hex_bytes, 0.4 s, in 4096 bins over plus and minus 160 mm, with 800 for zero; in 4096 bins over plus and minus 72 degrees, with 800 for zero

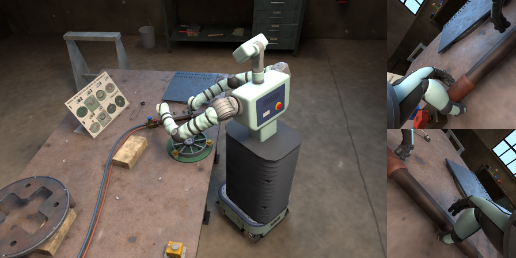R -107 1333 1629, 1 100 0, -24 0 97, 50, tips 12 8 104, 20 70 105, 5 71 105. L -285 1331 1586, 0 100 0, 23 0 -97, 54, tips 12 -6 104, 20 -73 105, 5 -72 106. Base. Camera 1361, -4 67 74, 100 7 0

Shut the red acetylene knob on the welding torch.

7F58015BC8008008005E78008008008007FF80D80080080080C8035EF7FC7FF7036088037CB8007FF81F80080082C7FF800800800
